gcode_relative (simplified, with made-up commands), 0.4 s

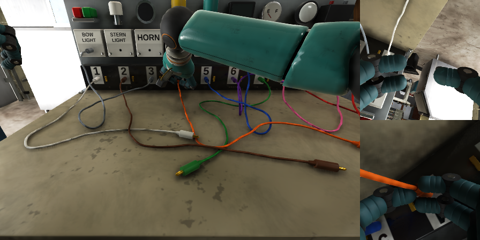R 726 4 42, 76 1 -65, 36 83 44, 0, tips 0 -12 131, 12 6 129, -12 2 128. L 510 337 131, 67 0 -74, -27 93 -24, 26, tips 0 22 129, 12 -21 131, -12 -21 131. Base. Head 0 29. Camera 190 0 191, 88 0 -48, 0 -100 0

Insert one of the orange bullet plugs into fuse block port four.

T1 G91 G1 X6.1 Y0.1 Z1.1 A0.0 B0.0 C0.0 S0.3
T1 M100 (thumb) 0.0 14.1 -11.8
T1 M100 (index) 0.0 -10.6 -7.3
T1 M100 (middle) 0.0 -10.9 -7.8
T2 G91 G1 X0.0 Y0.0 Z0.0 A0.0 B0.0 C0.0 S26.0
M100 (base) -0.3 0.2 0.0
